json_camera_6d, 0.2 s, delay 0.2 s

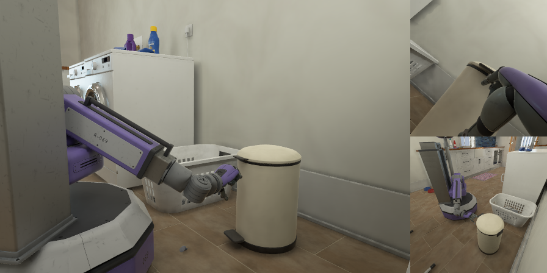R 96 171 1009, 44 55 71, 38 -83 41, 65, tips 15 -10 122, 16 103 119, 6 37 87, -9 31 79, -18 32 71. Camera 582, 1 -99 -14
{"arm": {"position": [0.096, 0.171, 1.009], "rotation": [-0.813, -0.091, 0.574, 0.380, -0.831, 0.407], "gripper": 0.065, "thumb": [0.015, -0.010, 0.122], "index": [0.016, 0.103, 0.119], "middle": [0.006, 0.037, 0.087], "ring": [-0.009, 0.031, 0.079], "little": [-0.018, 0.032, 0.071]}}

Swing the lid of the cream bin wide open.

{"arm": {"position": [0.114, 0.128, 1.016], "rotation": [-0.808, -0.094, 0.581, 0.386, -0.829, 0.404], "gripper": 0.065, "thumb": [0.015, -0.010, 0.122], "index": [0.016, 0.103, 0.119], "middle": [0.007, 0.037, 0.087], "ring": [-0.009, 0.031, 0.078], "little": [-0.018, 0.032, 0.071]}}
